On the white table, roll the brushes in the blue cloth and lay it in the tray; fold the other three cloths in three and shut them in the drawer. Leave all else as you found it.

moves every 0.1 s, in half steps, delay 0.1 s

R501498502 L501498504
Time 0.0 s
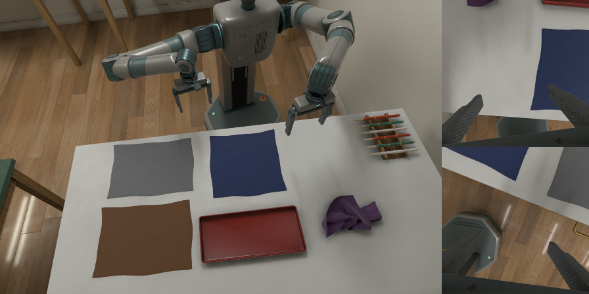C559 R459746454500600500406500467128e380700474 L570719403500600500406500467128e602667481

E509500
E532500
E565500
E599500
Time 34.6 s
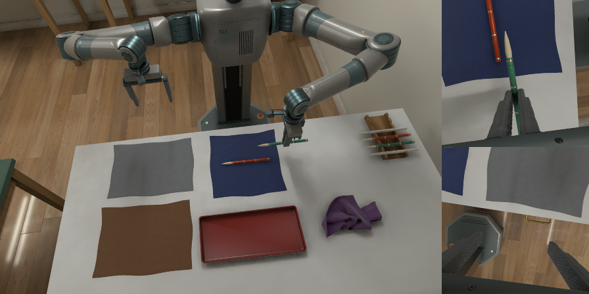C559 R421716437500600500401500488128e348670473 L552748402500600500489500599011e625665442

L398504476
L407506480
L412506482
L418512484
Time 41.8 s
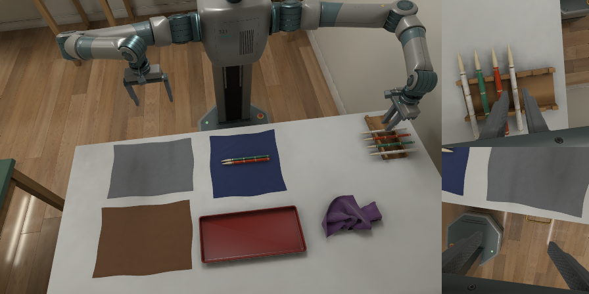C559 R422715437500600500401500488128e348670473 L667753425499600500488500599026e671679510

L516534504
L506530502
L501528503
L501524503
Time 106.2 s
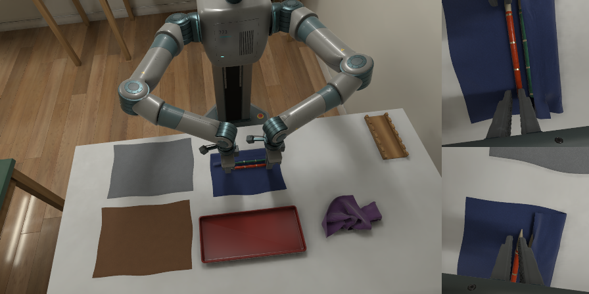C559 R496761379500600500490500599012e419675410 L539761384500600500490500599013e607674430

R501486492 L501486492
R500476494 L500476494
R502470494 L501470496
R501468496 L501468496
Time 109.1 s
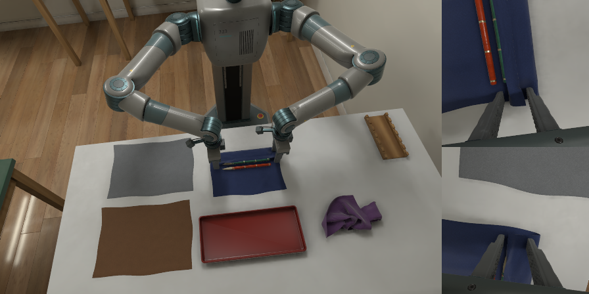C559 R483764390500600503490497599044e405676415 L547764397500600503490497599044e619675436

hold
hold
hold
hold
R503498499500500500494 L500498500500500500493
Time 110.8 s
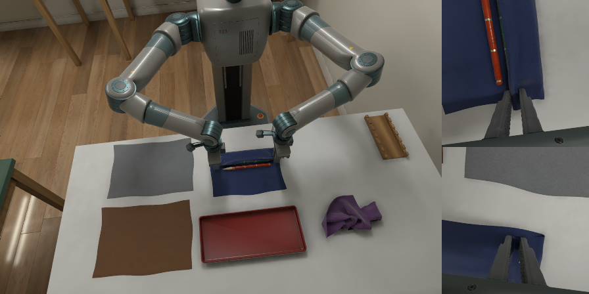C559 R483765387500600503490497599016e406677414 L548765394500600503490497599016e618676435

hold
hold
R500498500497500501495 L500498500500500500495
R501498496497500501492 L501498496500500500492
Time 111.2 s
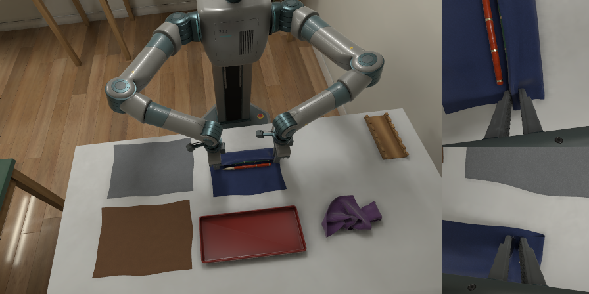C559 R483765387500600503490497599015e406677414 L548765394500600503490497599015e618676435

R500498494 L502498494
R500498494500500500495 L502498494500500500495
R500498494 L501498496
L500498496
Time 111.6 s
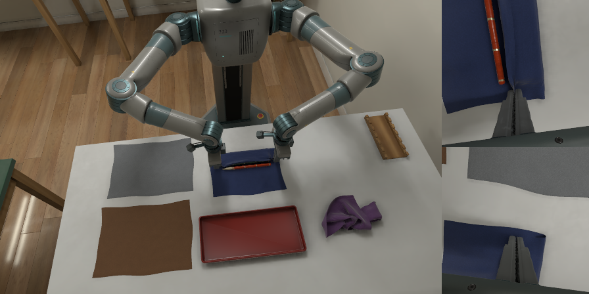C559 R483765386499600503490497599002e406677414 L548765393500600503490497599003e618676435

hold
hold
hold
hold
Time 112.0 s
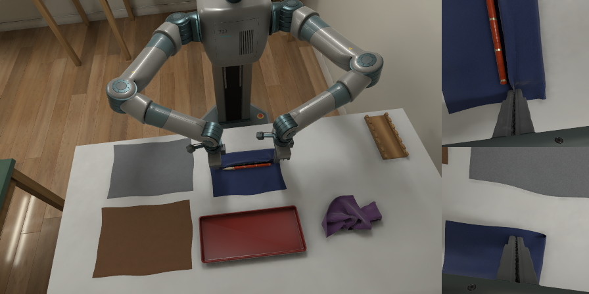C559 R483765385499600503490497599002e407677414 L548765392500600503490497599003e617676435

R501490503498500499500 L501490503497500501500
R502482505496500499500 L502482505496500500500
R501474507 L502474505494500500500
R500470511496500500500 L501470509e504476506
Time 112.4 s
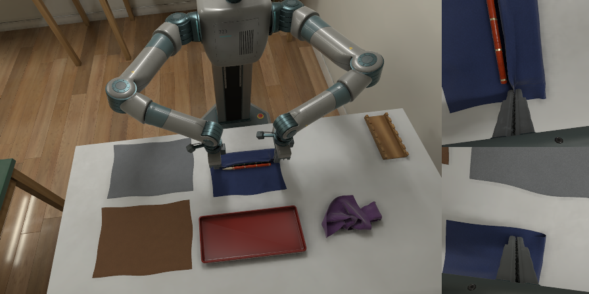C559 R483764385500600502490498599002e406676414 L548764392500600502490498599003e618675435

R499468513 L501466509496500499500e502476505
R497466512 L500464511
R497464514e496478505 L498462514
R498466516e496478505 L500460517
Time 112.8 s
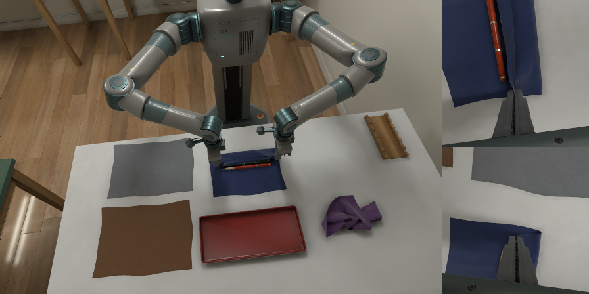C559 R483759387500600500490500599002e405673415 L548759394500600500490500599003e619671437

R497468518 L499462519
R498470521 L499464523
R497474525 L500470528
R496476526 L499474530
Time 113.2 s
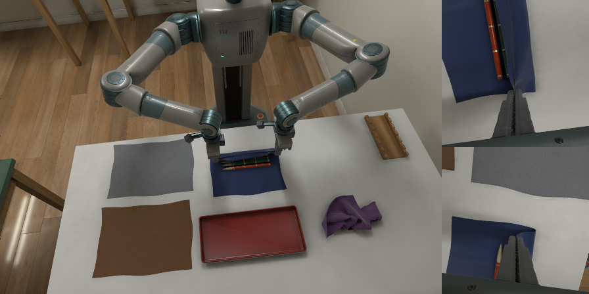C559 R483754389500600500490500599002e404670416 L548754396500600500490500599003e620668438

R495478533 L498476536
R496480537 L497478540
R495482539 L496480542
R495484539 L497482540
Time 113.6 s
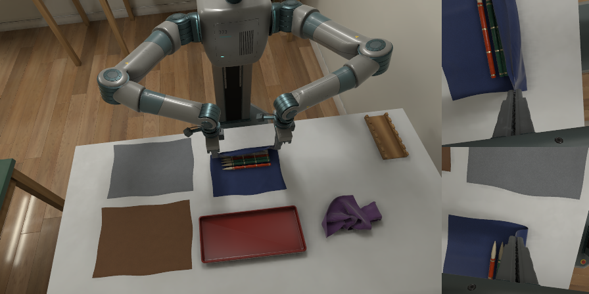C559 R482751394500600500490500599002e401668418 L547749402500600500490500599003e622665440

R495486535 L498486536
R497490529 L499488530
R498492521
hold
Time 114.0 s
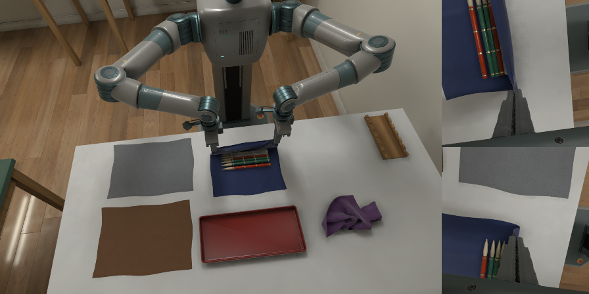C559 R481749399500600500490500599002e400667419 L547747407500600500490500599003e624664441

L500498506
R499498502 Le498496499
hold
hold
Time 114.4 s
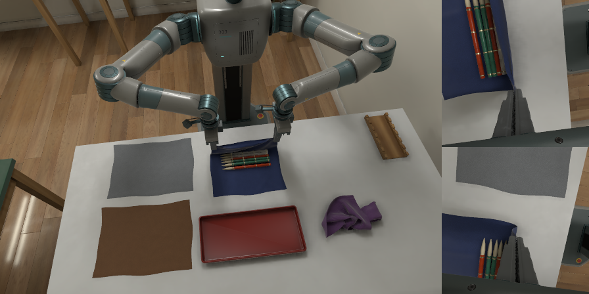C559 R481749400500600500490500599002e400666419 L547747408500600500490500599003e624663441

hold
R498502510496500499500 L500500511497500501500
R499504519492500499500 L498504521494500500500
R497508529490500498500 L495508533489500500500
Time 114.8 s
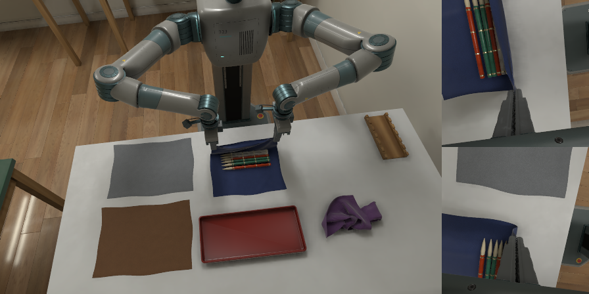C559 R481749401500600500490500599002e399666419 L547747408500600500490500599003e624663441

R497508535487500499500 L494510541487500499500
R495512539487500499500e487498506 L494512547487500499500
R496512542486500498500 L496514548487500499500
R497514540488500497500 L496516548488500497500
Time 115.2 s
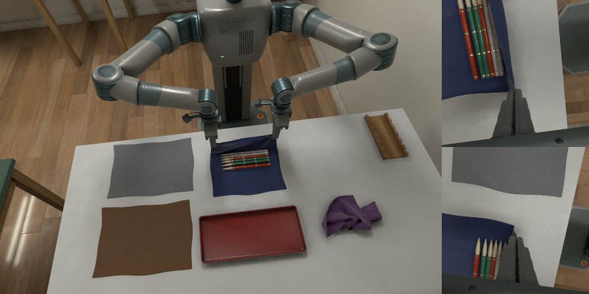C559 R480751406501600493490507599002e397666420 L546749414501600493490507599003e625663442

R495516539488500497500 L495518545488500497500
R494520536490500498500 L494522543488500497500
R495522535490500498500 L494526541489500500500
R495526533489500500500 L495532539489500500500e492514493
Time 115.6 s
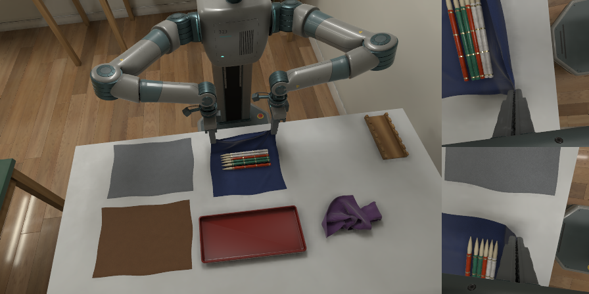C559 R480754412502599486490514598002e396668420 L545752421502599486490514598003e625664442

R499528530489500500500 L496534537491500501500
R500530528490500498500 L497536533492500499500
R498530525 L497534529
R498528521496500499500 L497532525496500499500
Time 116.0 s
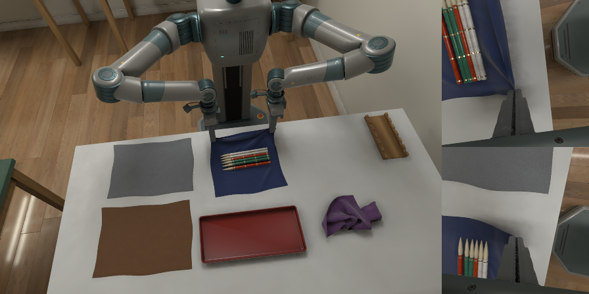C559 R479758416502598481490520598002e396671420 L545758427502598481490520598003e624667440

R498526516e509516495 L497530523
R498524514 L499524519
R498520514500500500510 L498518514500500500510
R499512513500500500506 L499512513500500500505
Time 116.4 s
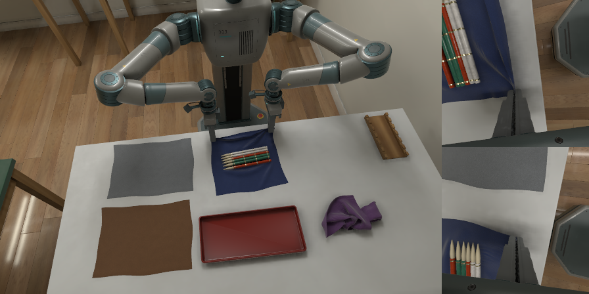C559 R479763419503598480490521597002e397674419 L544763430503598480490521597007e623670439

R499504513502500501516 L498506510502500501503
R499500513504500501500 L501502509504500501500
R499498513508500501515 L501498509508500501516
R499498513510500502500 L499498508510500502500
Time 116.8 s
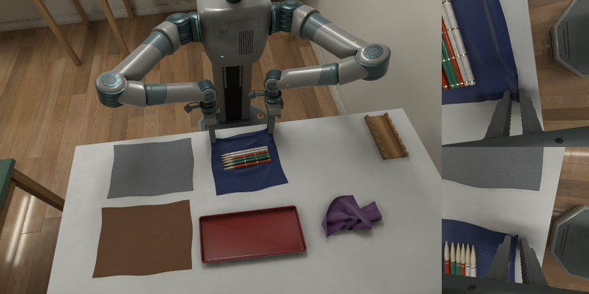C559 R479764420502598481490519598026e397674419 L544764431502598481490519598022e623671439

R500498511510500502500 L500496506510500502500
R499494513513500501500 L498494506513500501500
R499486513514500502504 L500486506514500502504
R498478514516500502500 L498478506516500502500
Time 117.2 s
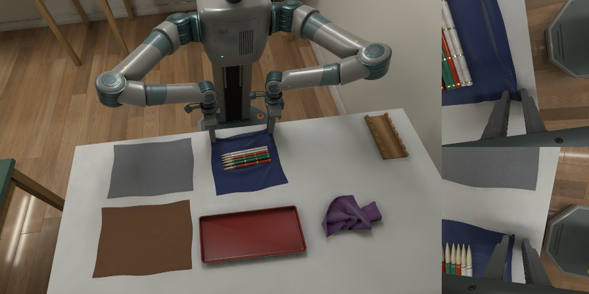C559 R479764422501599487490513599030e397673419 L544764432501599487490513599026e624670439

R500470515518500503500 L496470505518500503500
R503470514516500502500 L496470505516500502500
R504472512514500502500 L496472505514500502500
R501480509511500500500 L497480503510500502500
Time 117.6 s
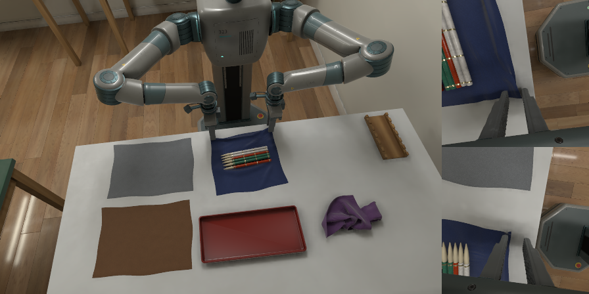C559 R479760424500600496490504599029e397671419 L544760432500600496490504599026e624668440

hold
R500494504
hold
hold
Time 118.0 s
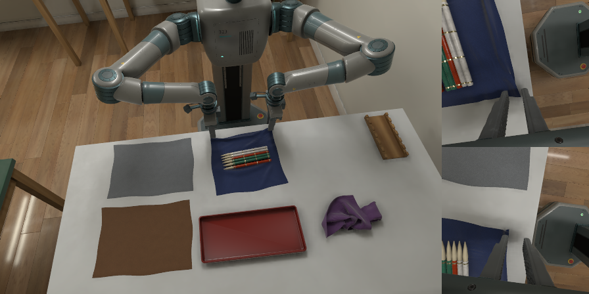C559 R479758425500600500490500599029e396670420 L543758432500600500490500599026e625667441

hold
hold
L499500502
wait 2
L494496487500500500503
L488494471500498500504
L483490452
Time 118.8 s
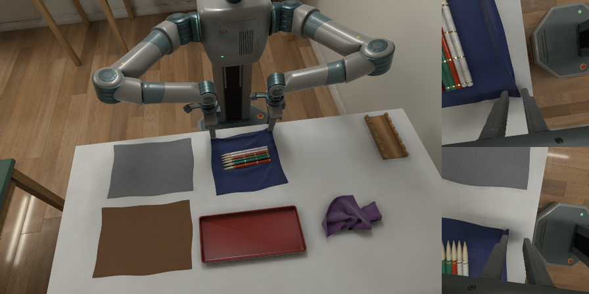C559 R479758425500600500490500599029e397670420 L543758431500600500489500599030e624667440

L476490441500496500503
L475488434502494501500e467496480
L472488431e461498478
L469490432502494501500e458498477
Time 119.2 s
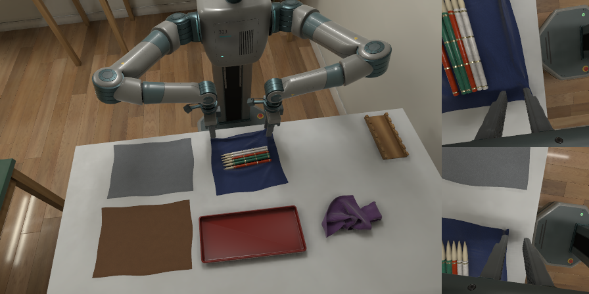C559 R479758425500600500490500599029e397670420 L539757422500600501487499599033e619667437

L465492436
L459496442500494500500
L453500446500494500503
L445504450500494500500
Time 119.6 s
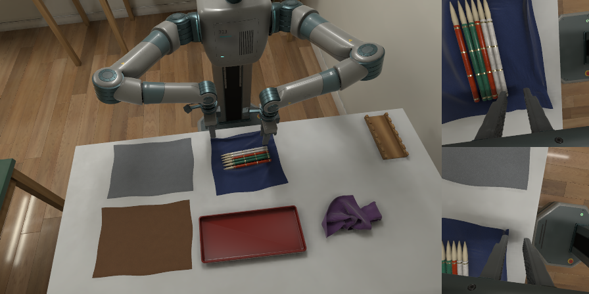C559 R479758425500600500490500599029e397670420 L534756413499600502485498599033e614667434

L438508451502494501500
L435510457502494501500
L438512460502494501500
L448512468
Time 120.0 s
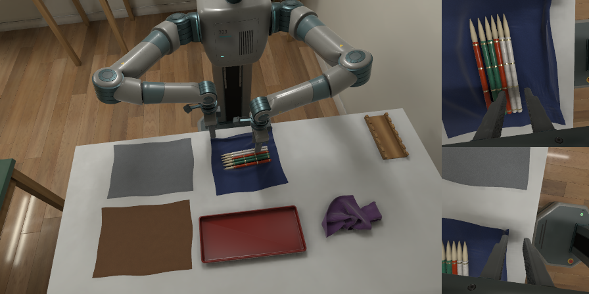C559 R479758425500600500490500599029e397670420 L524757404499600504481496598036e601670428

L462512476500496500500e453510483
L477514487
L490514492
L497514497
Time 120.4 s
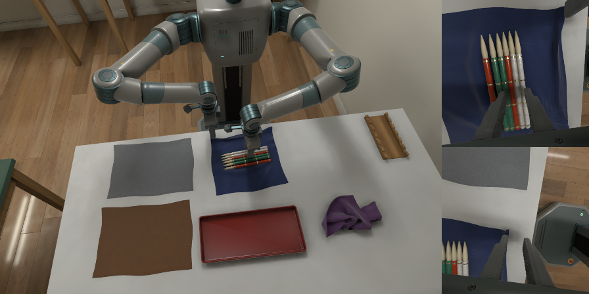C559 R479758425500600500490500599029e397670420 L518760400500600505479495598036e595671426

L501514498
L502512501
L502510501
hold
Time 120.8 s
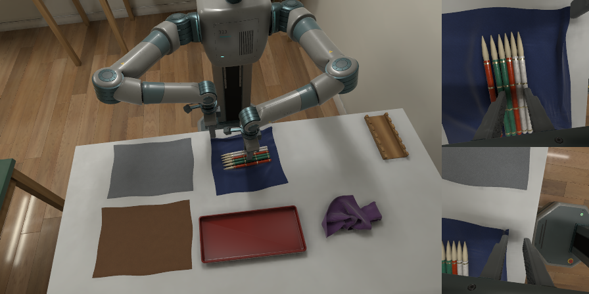C559 R479758425500600500490500599029e397670420 L517762399499600504479496598036e595673426

hold
hold
hold
hold
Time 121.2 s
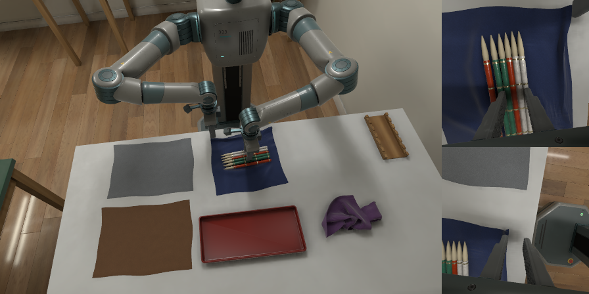C559 R479758425500600500490500599029e396670420 L517763399499600504479496598036e595673426

L501502503
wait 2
L503502497
L506502491502500501500
L506502485
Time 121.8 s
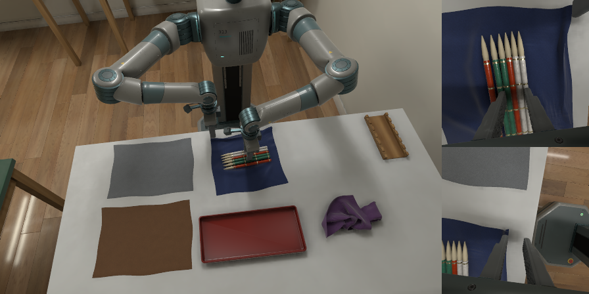C559 R479758425500600500490500599029e397670420 L517762399499600504479496598036e595673426

L507502481
L507502477504500500500
L508502475
L507502473
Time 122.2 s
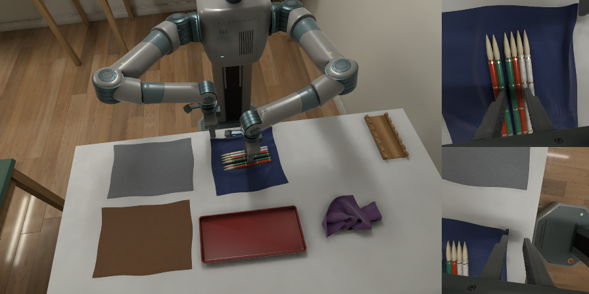C559 R479758425500600500490500599029e397670420 L518762395499600505479495598036e594674425

L507502473
L507502473
L508502475
L506496479498500499500
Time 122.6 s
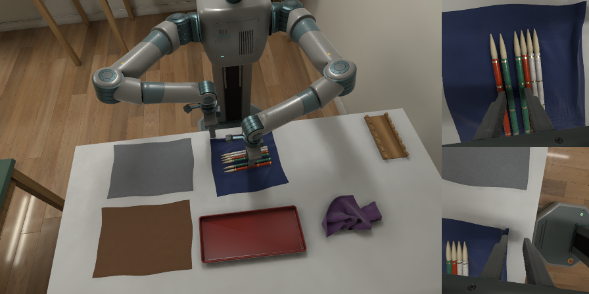C559 R479758425500600500490500599029e397670420 L519762390499600506479494598036e593675425

L504490484494500500500
hold
L501490496
hold
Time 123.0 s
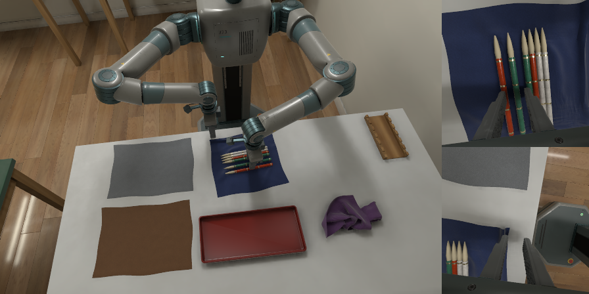C559 R479758425500600500490500599029e397670420 L520762388500600504479496598036e593675425

hold
hold
hold
L499498497498500499503
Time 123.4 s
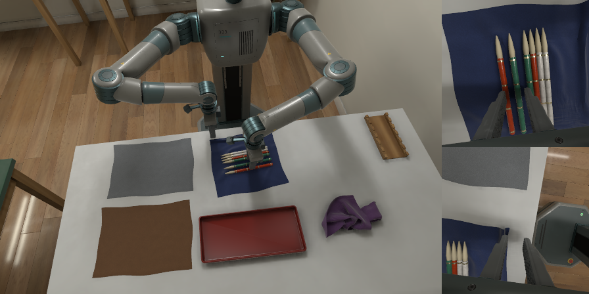C559 R479758425500600500490500599029e397670420 L520761387499600503479497598036e593675425

L496498494496500500506
L496500490494500500500
L496502490
L497506492
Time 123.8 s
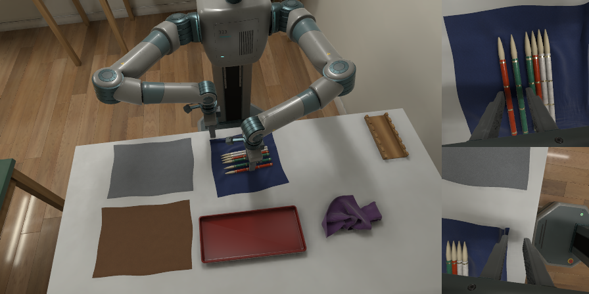C559 R479758425500600500490500599029e397670420 L519761386500600501479499598042e593674425

L499508497e491504496
L500512500498500499500
L501514503
L501516503
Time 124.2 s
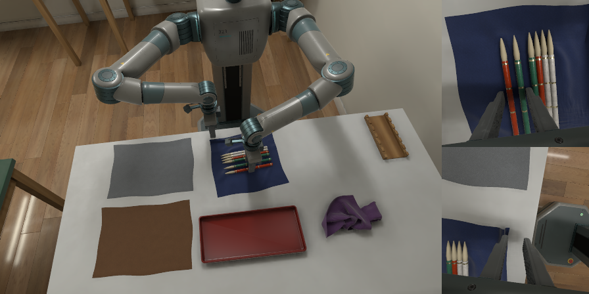C559 R479758425500600500490500599029e397670420 L519763385500600500479500598042e592675425

L501514503
hold
hold
hold
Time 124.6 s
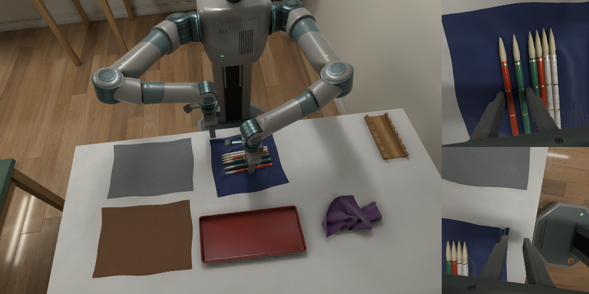C559 R479758425500600500490500599029e397670420 L519765385500600500479500598042e591676424

hold
hold
hold
L503498503
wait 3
L501496503500500500495
L500498504500500500491
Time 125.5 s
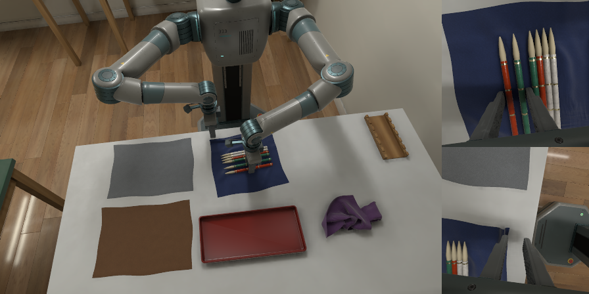C559 R479758425500600500490500599029e397670420 L519765385500600500479500598042e592676424

L501498507
L501498509500500500495
L500498511
L501498509500500500496
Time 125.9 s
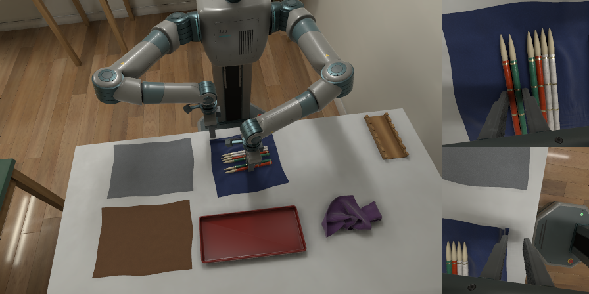C559 R479758425500600500490500599029e397670420 L519765386500600500479500598028e592676425

L501498509
L501498509
hold
hold
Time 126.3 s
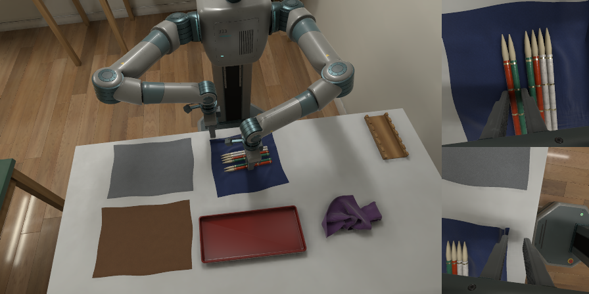C559 R479758425500600500490500599029e397670420 L519765387500600500479500598024e592676425

hold
L501498503499500502496
hold
hold
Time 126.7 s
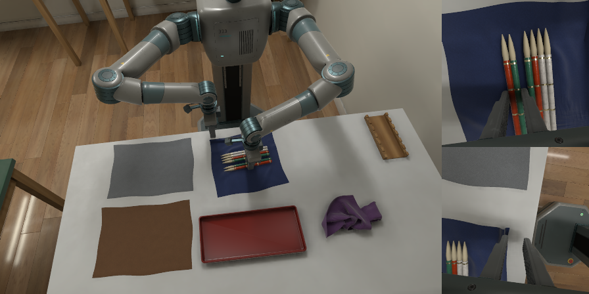C559 R479758425500600500490500599029e397670420 L519765388500600500479500598024e593676425

L501498503500500500500
L501498503500500500506
hold
hold
hold
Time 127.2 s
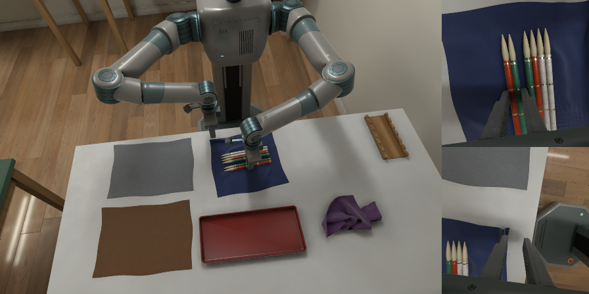C559 R479758425500600500490500599029e397670420 L519765388500600500479500598023e593676425

L501494503
L501490503
L501486503
L501482503
